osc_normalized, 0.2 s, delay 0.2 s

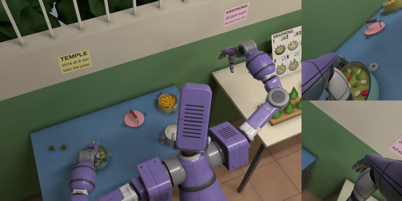R 544 -466 294, 0 0 -100, 100 0 0, 96, tips 15 -12 123, 21 106 124, 4 106 125, -13 107 122. L 425 368 51, 3 -1 -100, -95 30 -3, 96, tips 16 14 120, 21 -113 118, 4 -114 120, -13 -111 120. Base. Camera -403 379 1502, 57 -23 -79, -40 -92 -2

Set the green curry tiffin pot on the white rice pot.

[0.000, 0.000, 0.000, 0.000, 0.000, 0.000, -1.00, 0.000, 0.000, 0.000, 0.000, 0.000, 0.000, 0.000, 0.000, 0.000, 0.000, 0.000, 0.000, -0.018, -0.203, 0.198, -0.003, 0.001, 0.030, -1.00, 0.000, 0.000, 0.000, 0.000, 0.000, 0.000, 0.000, 0.000, 0.000, 0.000, 0.000, 0.000, 0.000, 0.000, 0.000]
